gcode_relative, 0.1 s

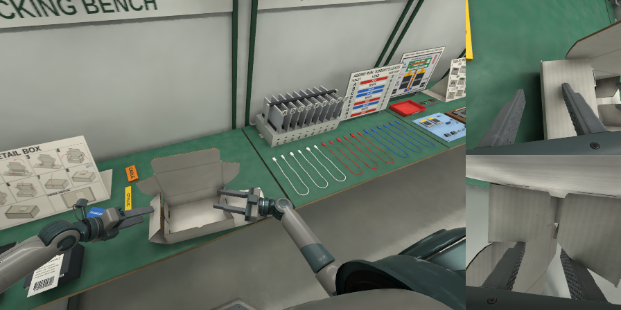R 537 -110 89, 50 86 -1, -86 50 1, 56. L 566 175 86, 39 -63 -68, 0 -73 68, 59. Base. Camera 128 -26 772, 65 -24 -72, -34 -94 0

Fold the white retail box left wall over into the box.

T1 G91 G1 X0.0 Y0.0 Z0.0 A0.0 B0.0 C0.0 S56.1
T2 G91 G1 X0.1 Y-10.7 Z0.0 A0.6 B-1.7 C1.6 S57.8
